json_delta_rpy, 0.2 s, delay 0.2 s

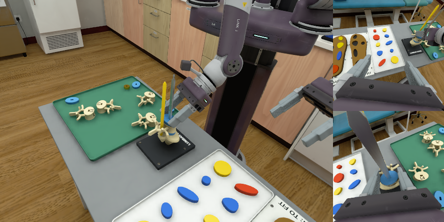R 472 -47 132, 65 -39 -66, -52 -85 0, 49. L 401 244 216, 60 -46 -65, -64 -77 -5, 94. Base. Camera 876 191 532, -66 -41 -63, -57 82 6

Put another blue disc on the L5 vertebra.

{"right": {"grip": 0.68}}
